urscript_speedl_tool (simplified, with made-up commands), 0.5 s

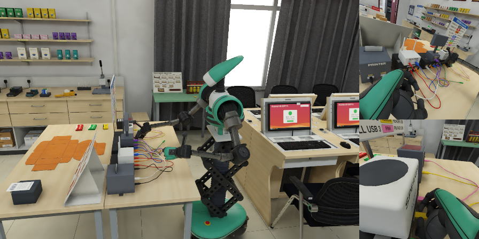R -341 908 1930, -54 84 -1, 0 2 100, 3, tips 11 34 106, 18 60 110, 7 45 63, -10 43 56, -22 42 51. L -24 748 1423, 11 58 81, 99 -1 -13, 10, tips 17 -29 107, 18 -65 108, 6 -43 74, -10 -40 66, -22 -39 60. Base. Camera 934, 1 35 94, 100 -3 0

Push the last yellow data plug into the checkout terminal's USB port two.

right: speedl(in_tool([0.016, 0.008, -0.098, 0.05, 0.03, -0.09]), a=5)
right: rq_move(229)
right: set_thumb([0.009, -0.011, 0.002])
right: set_index([-0.001, 0.008, -0.001])
right: set_middle([0.000, -0.003, 0.017])
right: set_ring([0.001, -0.003, 0.011])
right: set_little([0.001, -0.004, 0.008])
left: speedl(in_tool([-0.105, 0.006, 0.019, -0.29, -0.69, 0.33]), a=5)
left: rq_move(227)
left: set_thumb([0.000, 0.000, 0.000])
left: set_index([0.000, 0.000, 0.000])
left: set_middle([0.000, 0.000, 0.000])
left: set_ring([0.000, 0.000, 0.000])
left: set_little([0.000, 0.000, 0.000])
set_base([0.000, 0.000, 0.000])
